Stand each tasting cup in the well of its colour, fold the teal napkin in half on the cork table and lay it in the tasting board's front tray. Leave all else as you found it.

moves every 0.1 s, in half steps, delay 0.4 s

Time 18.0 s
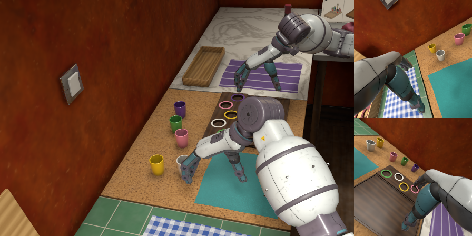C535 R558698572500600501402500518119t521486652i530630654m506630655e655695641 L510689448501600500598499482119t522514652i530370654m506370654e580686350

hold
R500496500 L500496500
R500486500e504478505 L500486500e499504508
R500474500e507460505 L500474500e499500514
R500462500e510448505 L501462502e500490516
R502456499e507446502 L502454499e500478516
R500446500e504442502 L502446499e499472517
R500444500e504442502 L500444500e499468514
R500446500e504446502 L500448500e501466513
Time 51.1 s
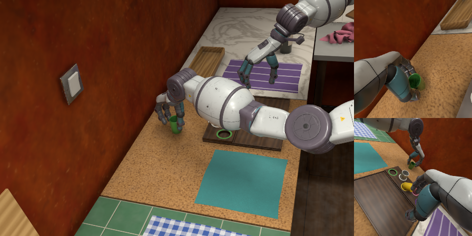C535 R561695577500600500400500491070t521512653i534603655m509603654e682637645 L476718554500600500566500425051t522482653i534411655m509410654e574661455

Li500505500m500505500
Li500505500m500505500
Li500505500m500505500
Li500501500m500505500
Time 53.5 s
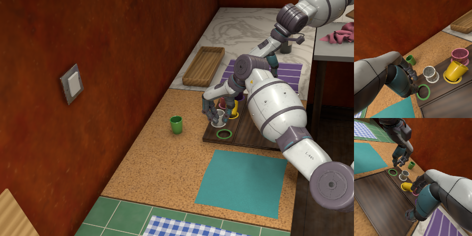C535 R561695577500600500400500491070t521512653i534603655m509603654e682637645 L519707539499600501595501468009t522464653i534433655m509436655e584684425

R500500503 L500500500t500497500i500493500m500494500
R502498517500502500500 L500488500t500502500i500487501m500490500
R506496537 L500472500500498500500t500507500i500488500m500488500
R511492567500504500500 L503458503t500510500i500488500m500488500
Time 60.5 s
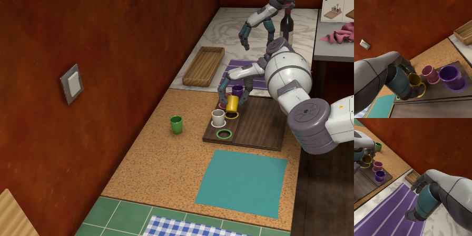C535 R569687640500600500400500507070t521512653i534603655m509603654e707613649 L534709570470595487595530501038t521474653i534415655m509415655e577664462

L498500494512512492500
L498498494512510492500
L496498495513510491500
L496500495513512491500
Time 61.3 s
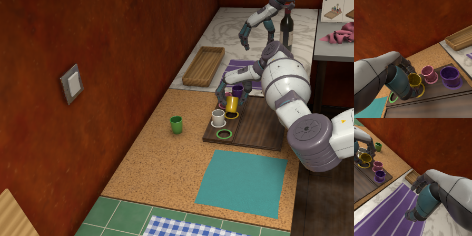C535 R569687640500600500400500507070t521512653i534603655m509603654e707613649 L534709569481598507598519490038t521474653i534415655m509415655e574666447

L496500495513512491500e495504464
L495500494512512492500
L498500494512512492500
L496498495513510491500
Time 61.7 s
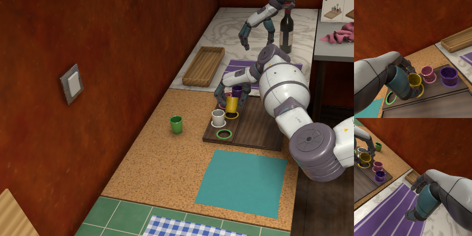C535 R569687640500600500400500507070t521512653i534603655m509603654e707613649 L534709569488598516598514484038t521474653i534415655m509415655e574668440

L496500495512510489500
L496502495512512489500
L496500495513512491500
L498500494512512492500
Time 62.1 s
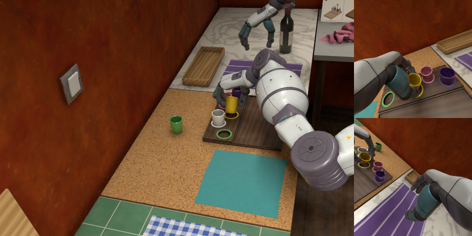C535 R569687640500600500400500507070t521512653i534603655m509603654e707613649 L533709568496597525597510477038t521474653i534415655m509415655e573669433

L498500494512510492500
L496498495513510491500
L496500495513512491500
L496500495512512492500e499498474
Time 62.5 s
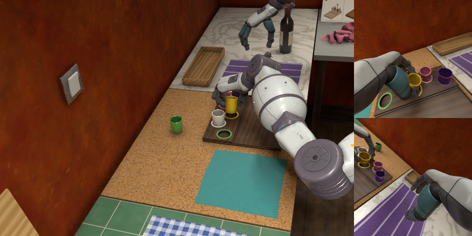C535 R569687640500600500400500507070t521512653i534603655m509603654e707613649 L533709568504594533595506470038t521474653i534415655m509415655e574670427

L496502495512510492500
L496500495512510489500
L496502495512510489500
L495500497513512491500
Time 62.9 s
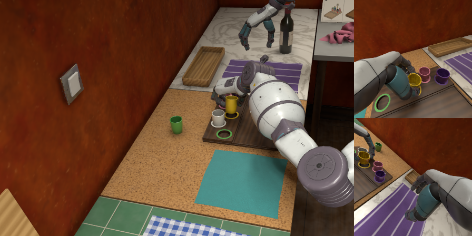C535 R569687640500600500400500507070t521512653i534603655m509603654e707613649 L533709567512591540593504463038t521474653i534415655m509415655e575671422

L496502495512512492500
L496500495512512492500
L496500495513510491500
L496502495512510489500
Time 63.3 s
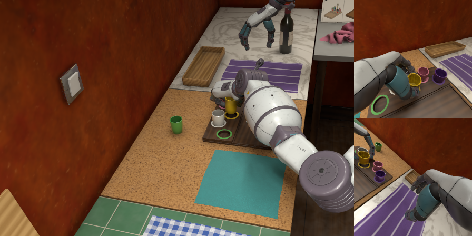C535 R569687640500600500400500507070t521512653i534603655m509603654e707613649 L532709567521586546590501456038t521474653i534415655m509415655e575671418

L497504497509508492500
L496504498507506496500
hold
hold
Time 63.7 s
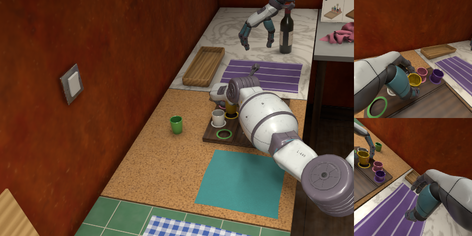C535 R569687640500600500400500507070t521512653i534603655m509603654e707613649 L532709566530580551586500449038t521474653i534415655m509415655e575672415

hold
hold
L501508502
L503518503
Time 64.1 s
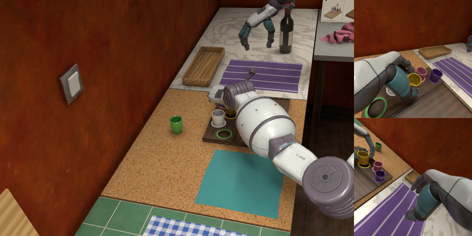C535 R569687640500600500400500507070t521512653i534603655m509603654e707613649 L532710566534577553584500446038t521474653i534415655m509415655e576672414

L503526503e503504503
L501526502
L499524498
L500520500
L500510500
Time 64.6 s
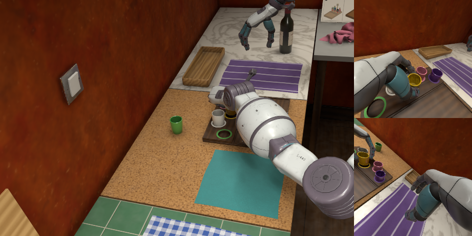C535 R569687640500600500400500507070t521512653i534603655m509603654e707613649 L532711566534577554584500446038t521474653i534415655m509415655e576673414

L500504500
hold
Lt500480495
Lt500485497i499508498m500506498
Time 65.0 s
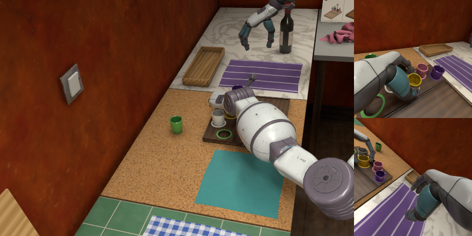C535 R569687640500600500400500507070t521512653i534603655m509603654e707613649 L532716566534577554584500446038t521474653i534415655m509416655e577674415

Lt500495499i500503499m500502499
Lt500501500i500499500m500499500
hold
Lt500501500i500499500m500499500
Li500499500m500499500
Lt500503500i500497500m500497500
Lt500506500i500492500m500491500
Lt500509500i500490500m500489500
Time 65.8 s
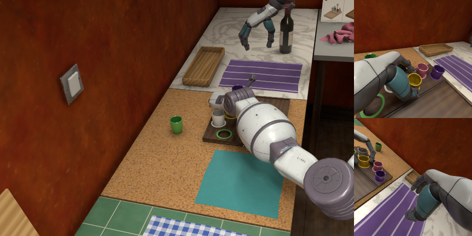C535 R569687640500600500400500507070t521512653i534603655m509603654e707613649 L532716566534577554584501446041t522476653i534413655m509414655e577674415

Lt500510500i500489500m500488500
Lt500508500i500491500m500490500
Lt500504500m500494500
Lt500501500
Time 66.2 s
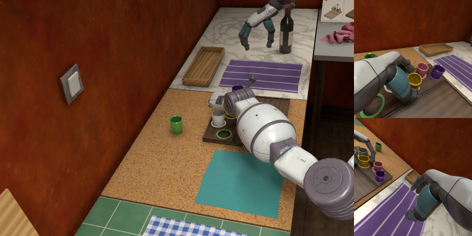C535 R569687640500600500400500507070t521512653i534603655m509603654e707613649 L532717566534577554584500446051t522479653i534408655m509408655e577674415

hold
hold
hold
L500498500
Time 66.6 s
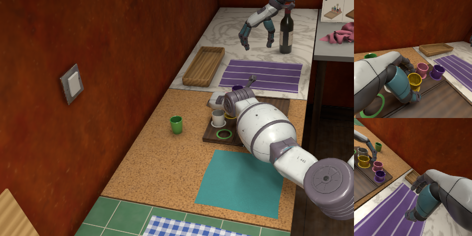C535 R569687640500600500400500507070t521512653i534603655m509603654e707613649 L532717566534577554584500446070t521488653i534397655m509397655e577674415

L500496500
L500492500
L500476500
L500456500
L497430500
L493418498496502501500e475456498
L469430495491506508500e468440506
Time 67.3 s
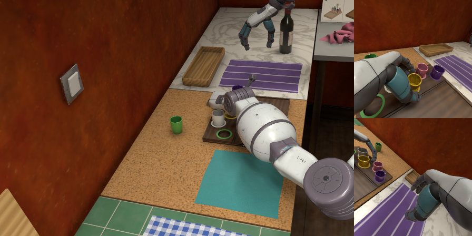C535 R569687640500600500400500507070t521512653i534603655m509603654e707613649 L532716566534577554584500446070t521488653i534397655m509397655e577674415

L445458489482510516500e466434516
L423486485475512520500e468436528
L413498483473512524500e469440535
L408500482471514525500
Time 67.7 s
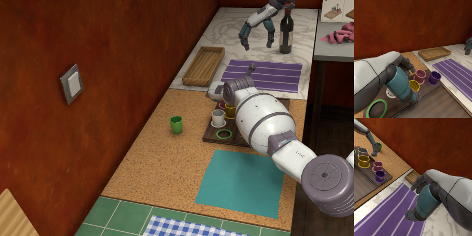C535 R569687640500600500400500507070t521512653i534603655m509603654e707613649 L531703566534578553584500446070t521488653i534397655m509397655e574669414

L409502481470514526500
L409500481470514526500
L409504481470514526500
L410504483473512526500e488452550
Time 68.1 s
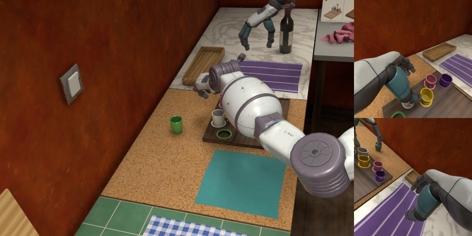C535 R569687640500600500400500507070t521512653i534603655m509603654e707613649 L517699562527589538580502439070t522488653i534397655m509397655e567656419

L415508484474512525500
L430516484480508520500
L451522490486506512500
L468524494
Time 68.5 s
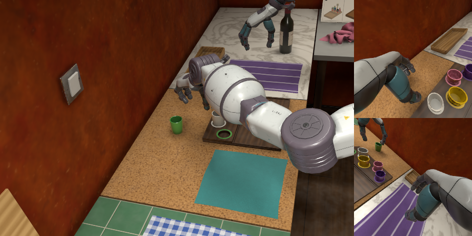C535 R569687640500600500400500507070t521512653i534603655m509603654e707613649 L498700557513598516572501431070t521488653i534397655m509397655e563646428

L476520497498500504500
L487516498
L494510500
L497504500
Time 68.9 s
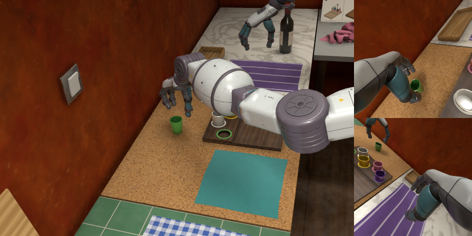C535 R569687641500600500400500507070t521512653i534603655m509603654e707613649 L483703553502600501567500426070t521488653i534397655m509397655e562640438

hold
hold
L498514501t500497500i500501500m500502500
L497528503t500494500i500504500m500505500
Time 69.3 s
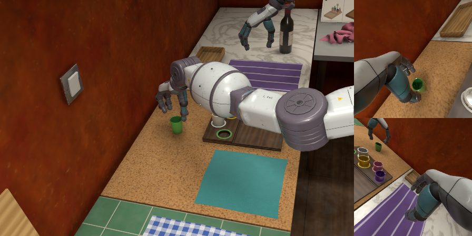C535 R569687640500600500400500507070t521512653i534603655m509603654e707613649 L480706553500600501567500426070t521488653i534397655m509397655e563641440

L497542503
L497544503t500495500i500504500m500505500
L498544501t500496500i500505500m500505500
L501536502i500505500m500505500e504510510
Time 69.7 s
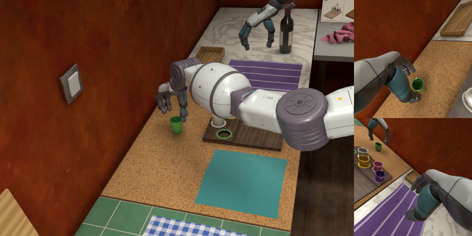C535 R569687640500600500400500507070t521512653i534603655m509603654e707613649 L479708553500600501567500426069t522487653i534397655m509398655e563642441

L500520500t500497500i500506500m500505500
L498504501t500496500i500506500m500505500
Li500507500m500505500
Lt500496500i500507500m500505500
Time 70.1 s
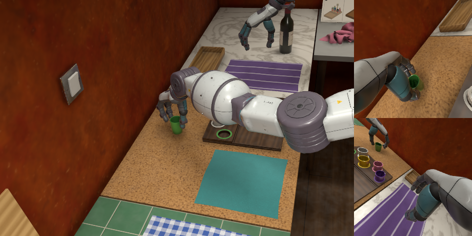C535 R569687640500600500400500507070t521512653i534603655m509603654e707613649 L479717554500600501567500426056t522481653i534403655m509404655e565646444

Lt500496500i500507500m500505500
Lt500501500i500507500m500505500
Li500504500m500505500
Li499502499m500505500
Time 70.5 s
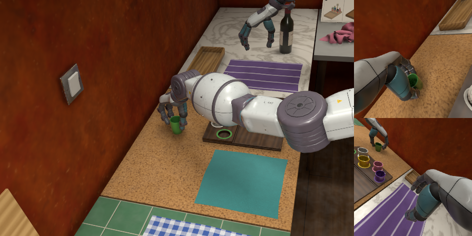C535 R569687640500600500400500507070t521512653i534603655m509603654e707613649 L479718554500600501567500426046t522477653i534411655m509410655e565646445

Lm500505500
Lm500505500
L500498500t500497500m500501500
L502484499t500491499i500504500m500502499
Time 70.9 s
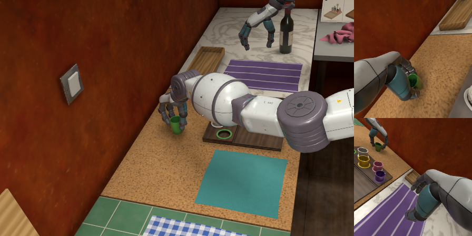C535 R569687640500600500400500507070t521512653i534603655m509603654e707613649 L479718554500600501567500426041t522478653i534416655m509416655e565646444

L506466498t501484498i500506499m500505498
L520442493500494500500t501481497i499509498m500508497
L539430487500486500500
L564442476500478500500t501482496i499511497m500510496
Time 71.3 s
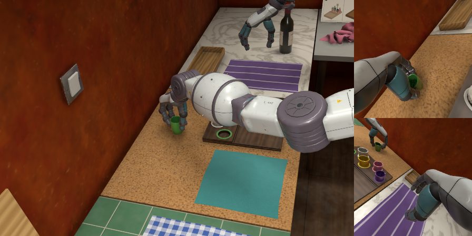C535 R569687640500600500400500507070t521512653i534603655m509603654e707613649 L479718554500600501567500426040t522478654i533416654m509419655e565646444

L584466469499472498500e491488420
L596490464499468498500e497500426
L597496466500466497500e501508438
L597502466500466497500e503516449
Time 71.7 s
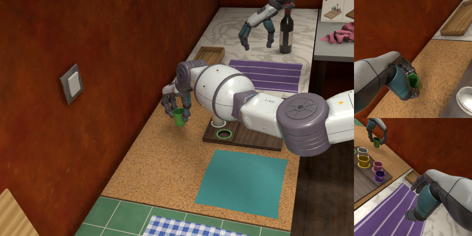C535 R569687641500600500400500507070t521512653i534603655m509603654e707613649 L484706552499600501572501430037t522475653i534417655m509419655e563643437

L597502466499468498500e506518461
L590508469499470498500e508520472
L577516473497472497500e508520482
L551528482497482497500e508522493
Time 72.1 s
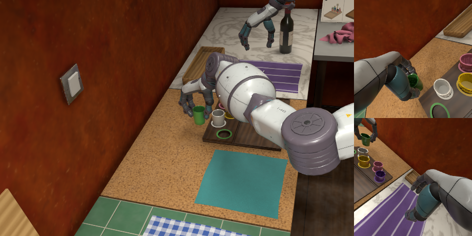C535 R569687640500600500400500507070t521512653i534603655m509603654e707613649 L503704545499600501586501448036t522476653i535418655m509420654e562643422

L525534492e506518500
L507524499499498498500
hold
L500500500499500498500
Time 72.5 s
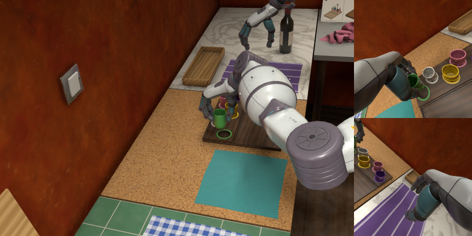C535 R570687640500600500400500507070t521512653i534603655m509603654e707613649 L520705539499600501594501467036t522476653i535418654m510420654e564647414

hold
hold
L499508496503500500500t502481497m499509497
L498518491504500499500
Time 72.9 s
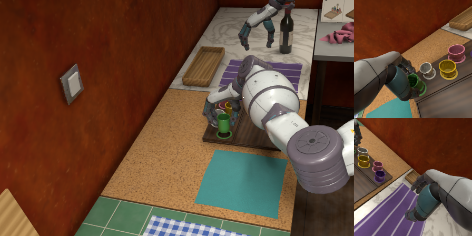C535 R569687640500600500400500507070t521512653i534603655m509603654e707613649 L522709538500600501595501469036t522476653i535418654m510420654e565650414

L499526490
L499526496503500500500
L500524500
L500522500
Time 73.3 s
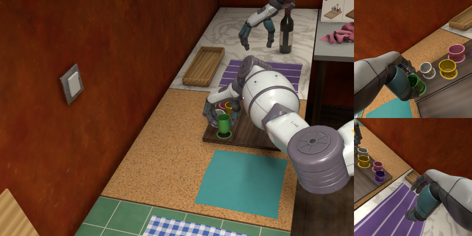C535 R569687641500600500400500507070t521512653i534603655m509603654e707613649 L522710538500600501595500468036t522476653i535418655m509420654e565650414

L500512500
hold
hold
hold
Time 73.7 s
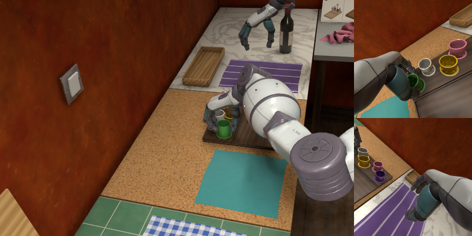C535 R569687640500600500400500507070t521512653i534603655m509603654e707613649 L522716537500600503595500468036t522476653i535418655m509420655e566653412

R496502483t500504500i500498500m500498500 L500506500t502486498i498507499m500507498
R491506460500502500500t500506500i500495500m500495500 Lt500495499i499502499m500502499
R482510428 Lt500501500i500499500m500499500
R475514405500504500500t500502500i500499500m500499500 L500504500
R475516392t501507500i500498500m500498500 Lt500501500i500499500m500499500
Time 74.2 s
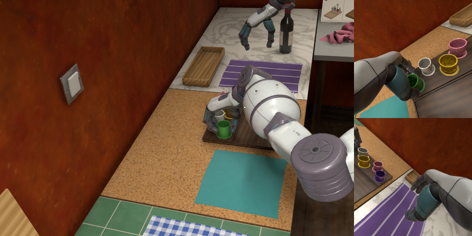C535 R569687640500600500400500508070t521512653i534603655m509603654e707613649 L522716537500600503595501468036t522476653i535418654m509420655e567654412

R475514389500504500500t500499500i500499500m499500500e451540498 L500496500i500499500m500499500
R475512389500504500500t501505500i500496500m500496500 L500476500t500503500i500497500m500497500
R473512390t500498500i500499500m500499500 L500454500t500506500i500491500m500491500e490472498
R476516391500502500500 L502428493t500509500i500488500m500486500e486460491
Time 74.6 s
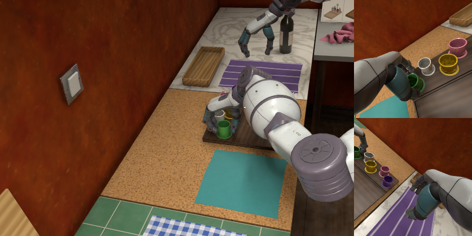C535 R566689625500600500400500510061t521518653i534599655m509599654e703618649 L522716537500600503595501468039t522478653i534416655m509419655e567654412

R475516392500504500500 L501418480t500509500i499487500m500485500e487456476
R475514389500504500500 L499438448500502500500t500509500i499489500m500486500e497468447
R475514389500504500500 L498474412499504498500t500505500e509482416
R474514388 L498500388499504498500t500501500i500496500e519492394
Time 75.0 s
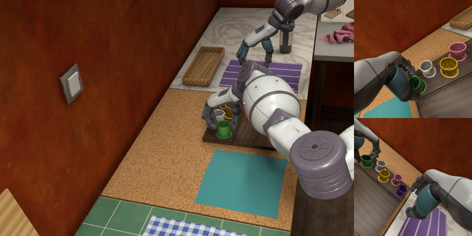C535 R561692602500600500401500512056t522520653i534597655m509596654e693627648 L522710537500600503595501468049t522481653i534411655m509413655e566652412

R474514388502504499500 L498508382499504498500t500498500m500499500e526492390
R475516389502504499500 L499514384499504498500t500497500e533494389
R475514392500504500500 L498510385499506498500e537490391
R476516391 L499512384499506498500e541488392
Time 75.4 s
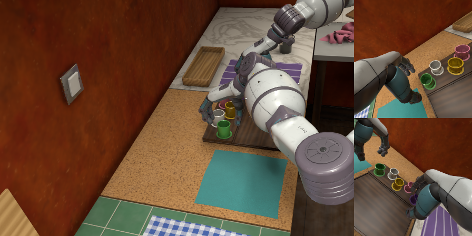C535 R556695580500600500401500515058t521519653i534597655m509597654e678640644 L522700525500600502594501467073t522491653i533398655m509397655e566645402

R475514389500502500500 L501514382499506498500e547486395
R475514389502504499500 L499512384e552482399
R475514389 L498512382498504501500e556480403
R475516389500504500500 L498512382497504500500e558476405
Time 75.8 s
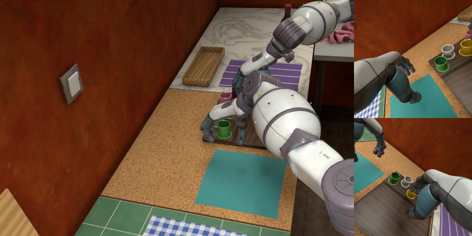C535 R551698557500600500402500518058t521519653i534597655m509597654e661653636 L522702501500600502593501463071t522488653i534397655m509397655e572644379

R473516390 L499512389499504498500
R475514392501504502500 L499506413499504498500
R476514396501504502500 L500506442
R482512418 L501504470500502500500
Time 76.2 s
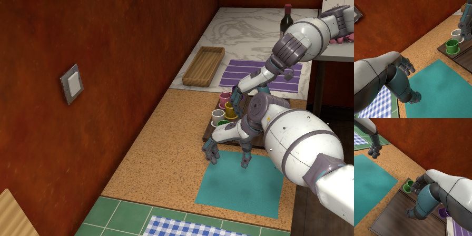C535 R546701535500600500402500520058t521519653i534597655m509597654e643663622 L522705477499600501592501460071t522488653i534397655m509397655e583640358

R487508445500502500500 L499502487
R493502474
R498502489
hold
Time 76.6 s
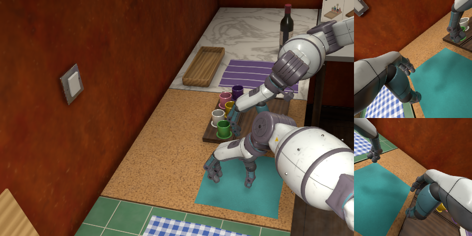C535 R542704513500600500403500523058t521519653i534597655m509597654e627671606 L523706461500600500591500458071t522488653i534397655m509397655e593637345

hold
hold
R499514498 L499514498t500497500i500503500m500504500
R499532496e509518492 L499532498t500495500i500505500m500505500
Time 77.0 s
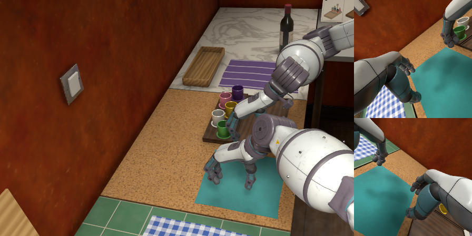C535 R540705507500600500403500523058t521519653i534597655m509597654e622673600 L523706460500600500591501458071t522488653i534397655m509397655e594637343

R498558491e514528488 L497558497m500505500
R495572488e515530487 L495572497t500496500i500504500
R496572493e515526490 L497574497t500497500i500502500m500502500
R496558495e513522494 L499560498t499500500
R499542498e513514497 L501542502t500499500i500501500
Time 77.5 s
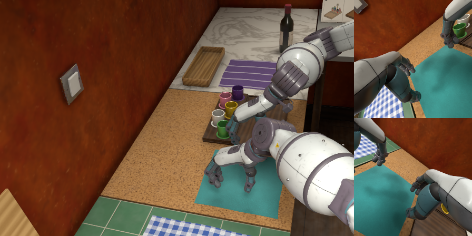C535 R540709507500600500403500523058t521519653i534597655m509597654e623674599 L522711460500600500591500458064t522485653i534400655m509400655e594638343

R502528499e509510498 L500526500
R500512500 L502518499
L502518499500500500500t501498500
Lt501498500
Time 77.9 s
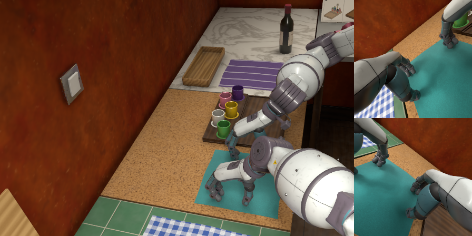C535 R539723505500600500403500523058t521519653i534597655m509597654e626680597 L522724459500600500591500458059t522482653i534403655m509403655e595644345

Li500499500
Rt500501500i500498500m500499500 L502516499i500502500m500502500
R496506501500500503500t500505500i500495500m500496500 L499512498503500503500t501494500i500505500m500505500
R494506502501500504500 L497508500502500506500
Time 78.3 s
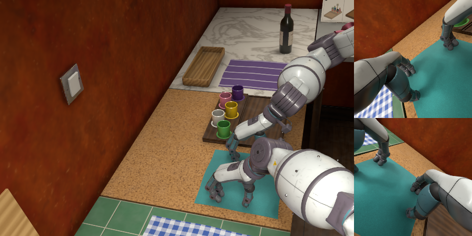C535 R540725505500600500403500523058t521519653i534597655m509597654e627681596 L522724459500600500591500458059t521483653i534403655m509403655e595644346

R493508504i500495500m500496500 L496508501i500505500m500505500
R490508504503500503500i500495500m500496500 L491508502i500505500m500505500
R488508505i500495500m500496500 L489510502t501499500i500505500m500505500
R488508505t500502500i500495500m500496500 L487510503i500505500m500505500
R488508505i500495500m500496500 L488510505i500505500m500505500
